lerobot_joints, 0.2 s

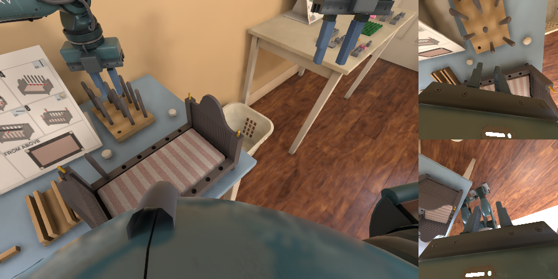R joints 116 60 -99 93 -65 112 -128, 409 -327 300, -24 6 -97, -25 -97 0, 35. L joints 107 24 -113 72 -70 81 -137, 557 146 185, -1 0 -100, -2 -100 0, 26. Torso joints 322. Base. Head -12 52. Camera 103 -16 503, 60 -13 -79, -21 -98 0
{"right_j1.pos": 115.8, "right_j2.pos": 59.9, "right_j3.pos": -98.6, "right_j4.pos": 93.3, "right_j5.pos": -64.6, "right_j6.pos": 112.2, "right_j7.pos": -127.9, "right_grip.pos": 32, "left_j1.pos": 107.3, "left_j2.pos": 23.6, "left_j3.pos": -112.9, "left_j4.pos": 72.2, "left_j5.pos": -69.7, "left_j6.pos": 80.9, "left_j7.pos": -137.4, "left_grip.pos": 24, "t1.pos": 322.0, "forward.pos": 0.0, "left.pos": 0.0, "turn_left.pos": 0.0, "pan.pos": -12.1, "tilt.pos": 52.1}

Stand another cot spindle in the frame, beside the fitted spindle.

{"right_j1.pos": 115.8, "right_j2.pos": 59.9, "right_j3.pos": -98.6, "right_j4.pos": 93.4, "right_j5.pos": -64.5, "right_j6.pos": 112.2, "right_j7.pos": -127.9, "right_grip.pos": 32, "left_j1.pos": 104.0, "left_j2.pos": 19.9, "left_j3.pos": -113.0, "left_j4.pos": 64.6, "left_j5.pos": -70.3, "left_j6.pos": 79.9, "left_j7.pos": -138.0, "left_grip.pos": 24, "t1.pos": 322.0, "forward.pos": -0.1, "left.pos": 0.0, "turn_left.pos": 0.0, "pan.pos": -12.1, "tilt.pos": 52.0}
